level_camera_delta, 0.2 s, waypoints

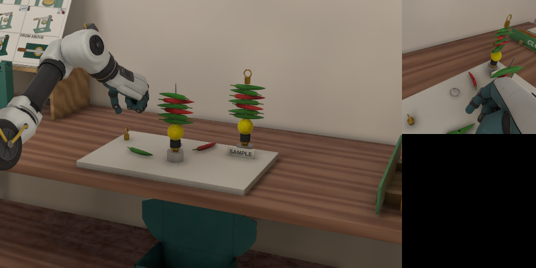R -161 425 1530, -10 88 46, 98 0 20, 20, tips 15 22 124, 15 71 125, 7 43 74, -10 40 66, -22 39 60. Base. Camera 1380, 1 30 95, 100 -2 0

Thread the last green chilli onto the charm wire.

R509573511500513499501t500500500i500500499m500500499r500500500l500500499 B500500500
